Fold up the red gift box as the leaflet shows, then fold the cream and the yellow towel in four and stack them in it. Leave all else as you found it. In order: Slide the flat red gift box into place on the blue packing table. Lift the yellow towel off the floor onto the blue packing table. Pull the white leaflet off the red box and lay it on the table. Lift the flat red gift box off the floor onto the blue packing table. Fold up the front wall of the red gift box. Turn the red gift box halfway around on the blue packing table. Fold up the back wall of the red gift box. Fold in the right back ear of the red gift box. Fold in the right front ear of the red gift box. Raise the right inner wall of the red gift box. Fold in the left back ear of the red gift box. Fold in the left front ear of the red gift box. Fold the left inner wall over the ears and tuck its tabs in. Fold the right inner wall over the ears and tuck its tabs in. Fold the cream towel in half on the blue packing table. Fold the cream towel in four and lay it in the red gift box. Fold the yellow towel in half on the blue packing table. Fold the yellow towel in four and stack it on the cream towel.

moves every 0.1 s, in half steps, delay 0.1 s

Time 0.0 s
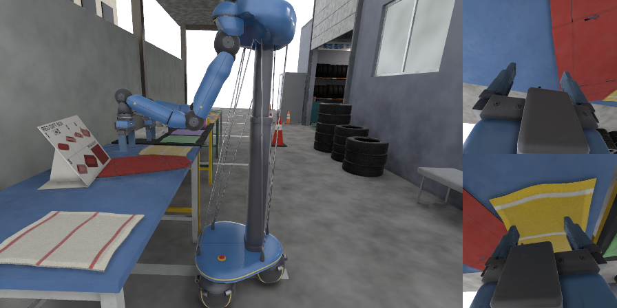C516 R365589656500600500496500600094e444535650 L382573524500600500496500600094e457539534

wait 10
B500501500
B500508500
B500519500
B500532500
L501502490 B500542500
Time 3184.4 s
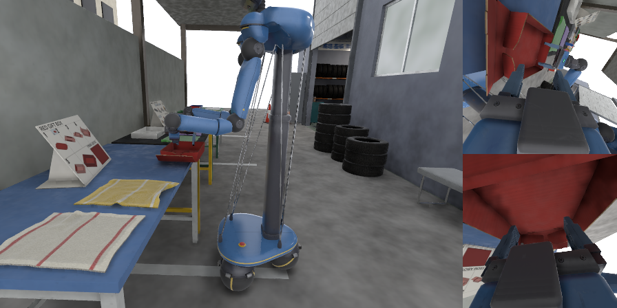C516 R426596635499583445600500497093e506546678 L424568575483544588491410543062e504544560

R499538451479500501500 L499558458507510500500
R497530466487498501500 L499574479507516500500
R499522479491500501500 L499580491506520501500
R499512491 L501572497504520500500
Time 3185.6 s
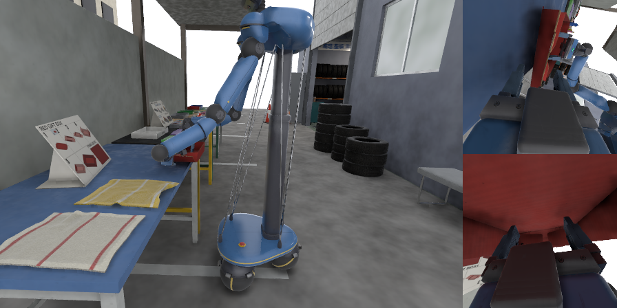C516 R425605624498574433600500497093e504545677 L424594567502535594501406535062e481532547

hold
R502498499 L502500499
hold
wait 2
R502502499 L500502493500502500478
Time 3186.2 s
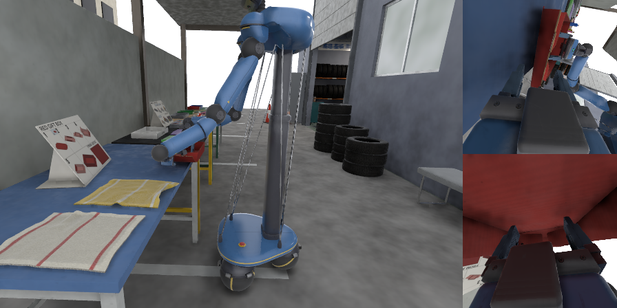C516 R425604624498574433600500497093e504545677 L424594566502535594501406535062e482533547

R502506499 L499506484497502499500
R500506500 L499514479493502500500
R500506500 L499524484488502500500
R500504500 L500530493484500501500
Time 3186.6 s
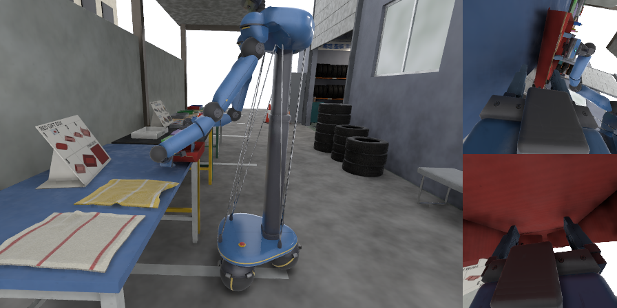C516 R425606624498574433600500497093e504545677 L424598563504539592501408539040e478529544

R500504500 L500528504484500501500
L501518513490500499500
L500508519
hold
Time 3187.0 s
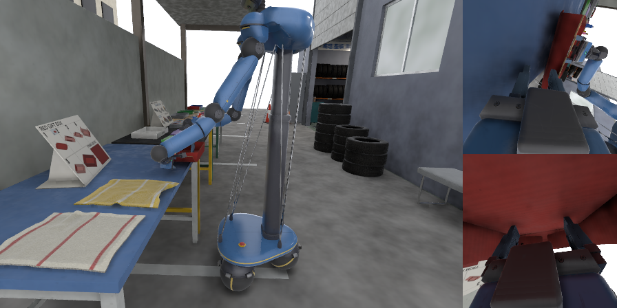C516 R425606624498574433600500497093e504545677 L424602565504546589501411546040e480532547

L499500503
hold
hold
R501502502
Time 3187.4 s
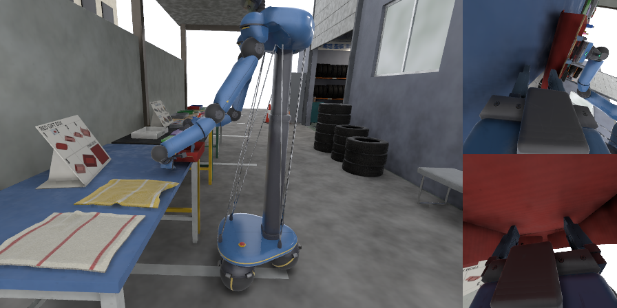C516 R425606624498574433600500497093e504545677 L424602566504546589501411546040e480532547

R501506502
R500506500
R500508500
hold
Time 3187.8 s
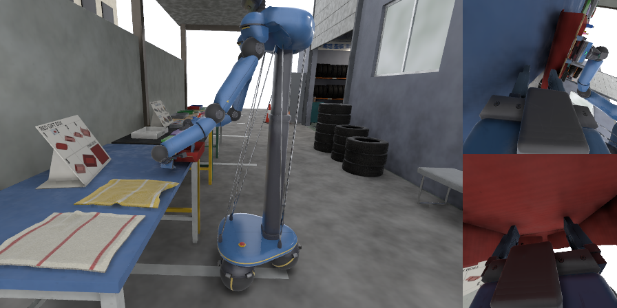C516 R425607624498574433600500497093e503545677 L424602566504546589501411546040e480532547

R500510500
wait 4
L499500510
L499496522
L500488526
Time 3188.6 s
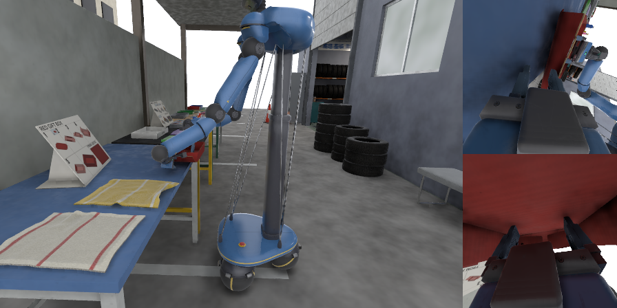C516 R425607624498574433600500497093e503545677 L424602567504546589501411546040e482534549

L499480524503500501500
L500478526507500500500
L499476529510500501500
L499474532512500500500
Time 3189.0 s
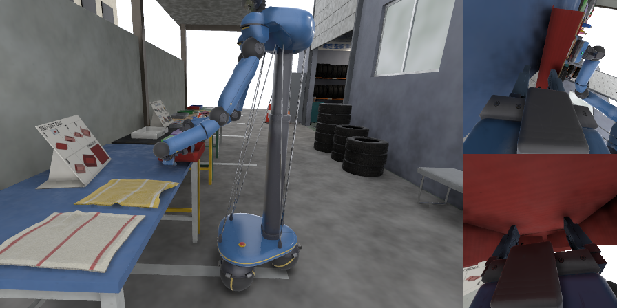C516 R425607624498574433600500497093e503545677 L424598573503544590501410544039e486537553

L501476535513500499500
L500480540513500499500
L500484540512500500500
L500492526
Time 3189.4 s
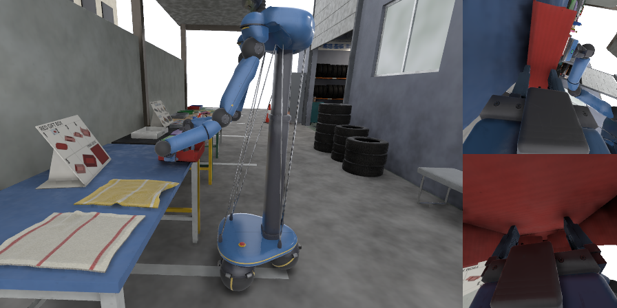C516 R425607624498574433600500497093e503545677 L424593581503535593501407535039e489538556

L499498510
hold
hold
L498494494497500502504
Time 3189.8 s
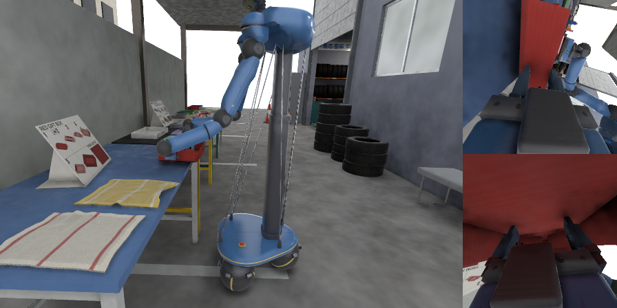C516 R425607624498574433600500497093e503545677 L425592583503534594501406534040e489539557

L497484488494500506500
L499478484490504511500
L498472482489506516500
L498474485488512519500
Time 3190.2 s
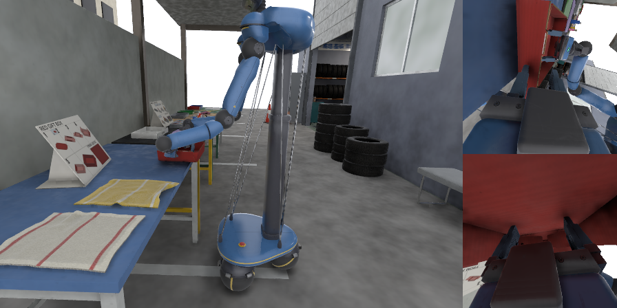C516 R425607624498574433600500497093e503545677 L425588580502539592508408539044e492540557

L499478491488518522500
R500512500 L498482497488520526500
L497486499488520526500
L498488501487520525500
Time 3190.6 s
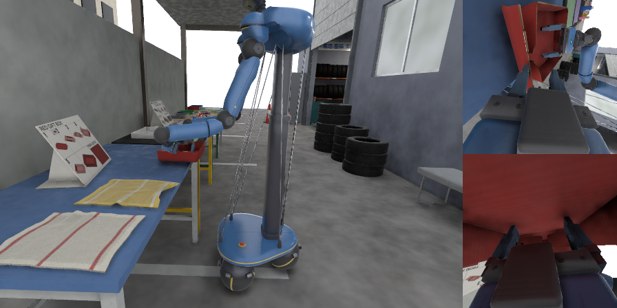C516 R425607624498574433600500497093e503545677 L425583578506550587532417545044e493541558

L499490503486520523500
L498494504484522524500
L498496504484522524500
L498498504485522521500
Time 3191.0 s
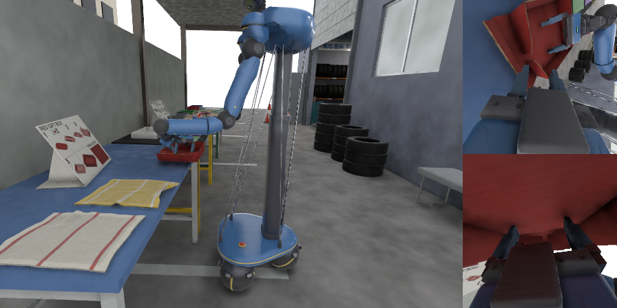C516 R425607624498574432600500497093e503545677 L425581579509561579554431547044e494541560

L498500504484522520500
L499500506482522521500
R500510500 L500502507482522521500
L500504507482522521500
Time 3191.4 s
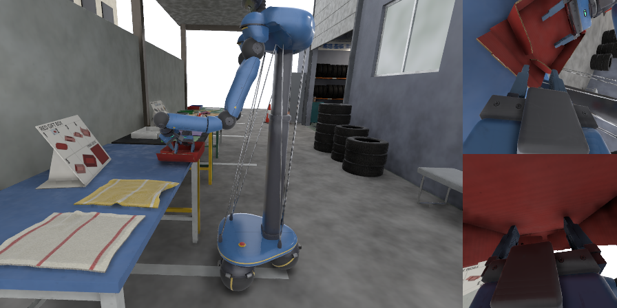C516 R425607624498574432600500497093e503545677 L425581579511571570570445545044e494541562

L499504506481520519500
L499504506481520519500
L500506507481522519500
L498508508480522520500
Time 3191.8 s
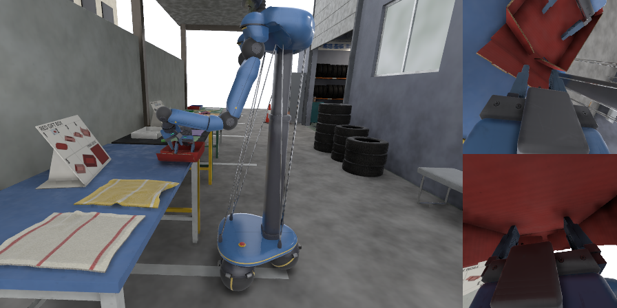C516 R425607624498574433600500497093e503545677 L425582581510583555586465538044e497543566

L497506507480522520500
L497506507480522517500
L497508507480520517500
L497508507481520519500
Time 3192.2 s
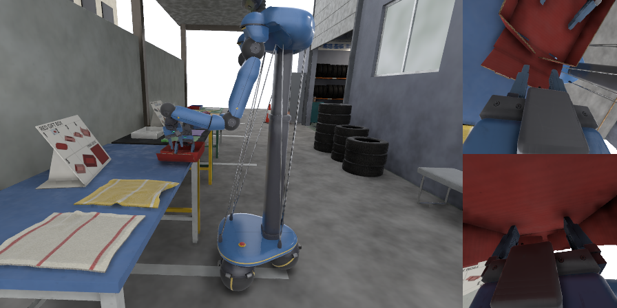C516 R425607624498574433600500497093e503545677 L425583583505591540595484527044e500544569

L498508508481522519500
R500512500 L497510507478522518500
L497514507479522516500
L497524507480524513500
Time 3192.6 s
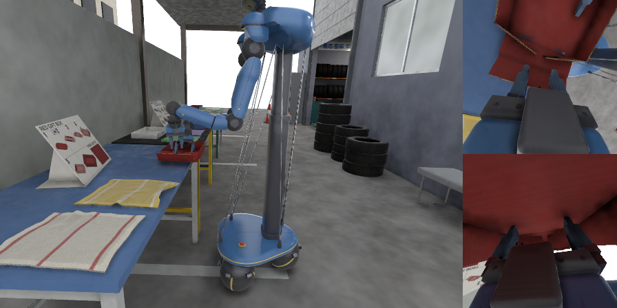C516 R425607624498574432600500497093e503545677 L425586584497597526599500511044e505545571

L496532505479524508500
L498544504484518501500
L499550503492510495500
L498542501497504492500
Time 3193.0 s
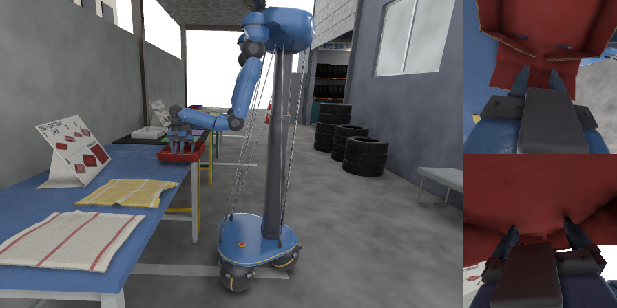C516 R425607624498574432600500497093e503545677 L425594585498599515600503497044e505545573

L497528499
R500510500 L497514499499500498500
hold
hold
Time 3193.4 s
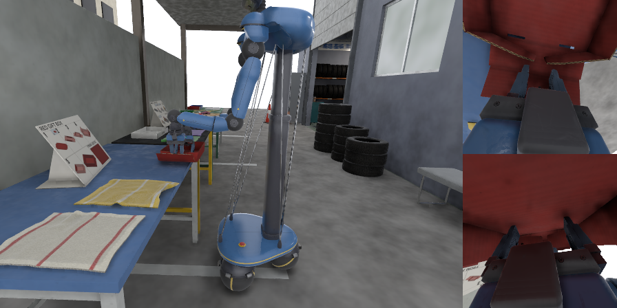C516 R425607624498574433600500497093e503545677 L425598585500599514600500497044e504545573

hold
hold
hold
L496502500
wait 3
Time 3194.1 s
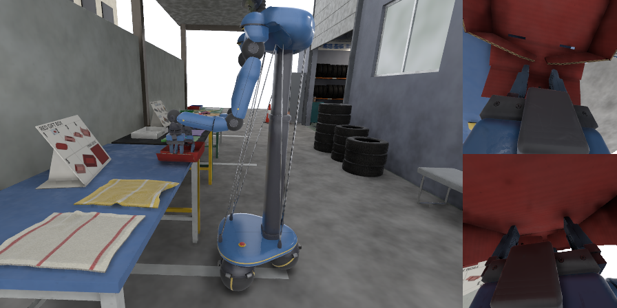C516 R425607624498574433600500497093e503545677 L424598585500599514600500497044e504545573

L499504510
L501508523
L500508531
L499506532
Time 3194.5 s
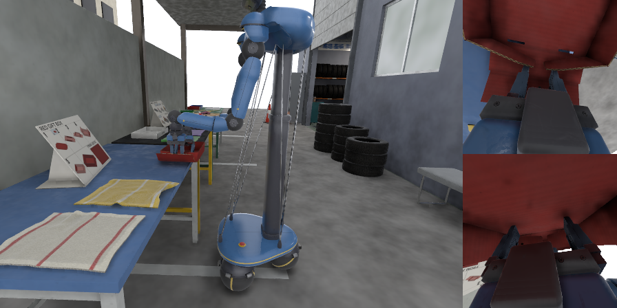C516 R425607624498574433600500497093e503545677 L425600589500599514600500497044e504545574

L499504532
L499502532
L499500529
L500500526
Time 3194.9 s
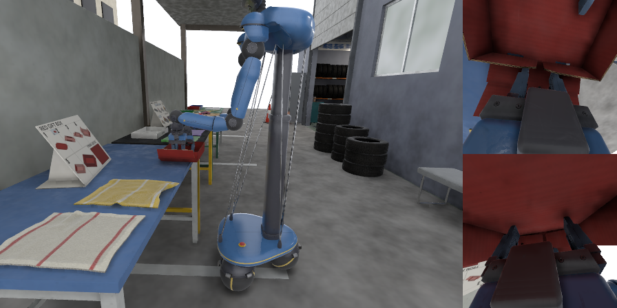C516 R425607624498574433600500497093e503545677 L425600596500599514600500497044e503545575

L499500517
hold
hold
hold
L498496489502500499518
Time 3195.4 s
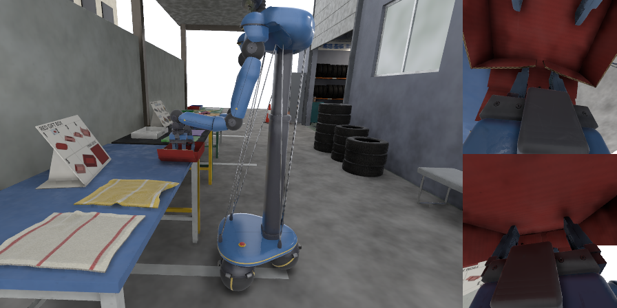C516 R425607624498574433600500497093e503545677 L425600598500599514600500497044e503545576

L498488478
L497474473500500504500
L497460473501498509500
L498444475509490511500
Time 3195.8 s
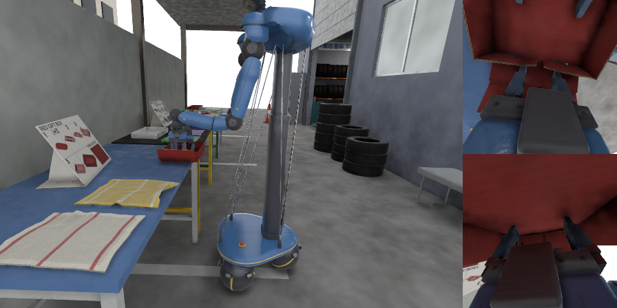C516 R425607624498574433600500497093e503545677 L425595594498599515600502497062e505545574

L498436482516482511500
L498446482520476506500
L497460481523474499500
R500512500 L498474478523476492500
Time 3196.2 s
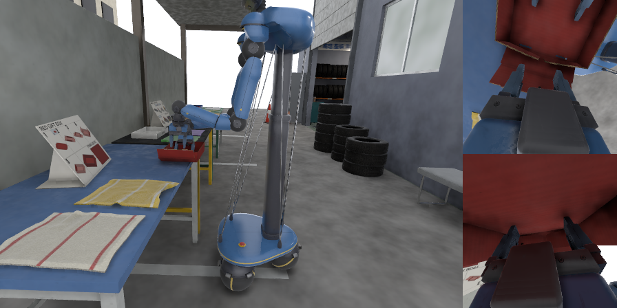C516 R425607624498574433600500497093e503545677 L425583589489596526599508512062e508546572

L499484477525478487500
L497490476524478485500
L496492474524478485500
L497492473522478486500
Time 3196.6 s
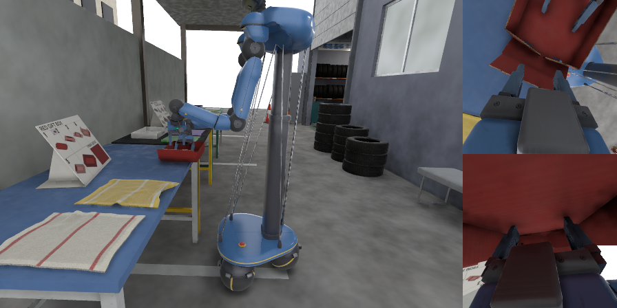C516 R425607624498574432600500497093e503545677 L425579584492590542595495530062e506545569

L497492473522478486500
L497492473524478485500
R500510500 L496492474524478485500
L496492474522478486500
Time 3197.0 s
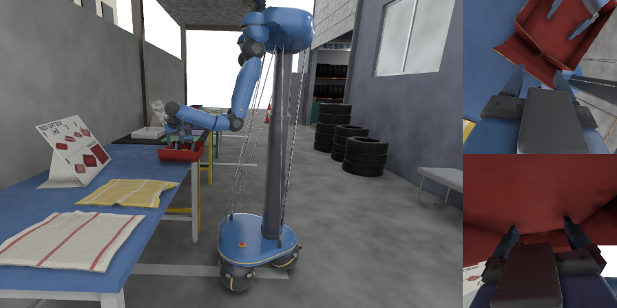C516 R425607624498574432600500497093e503545677 L425577578493582556588478543062e503545566

L497492476521478484500
L497496476523478483500
L498502478522480482500
L499508479520482480500
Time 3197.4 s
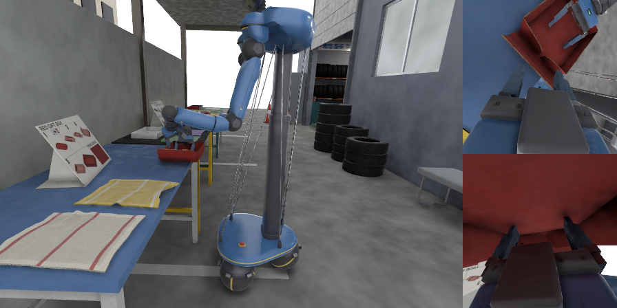C516 R425607624498574433600500497093e503545677 L424576572492573568576460552062e501544562

L497512481521484477500
L498516482520484475500
L498520485520484475500
L498520485520486475500
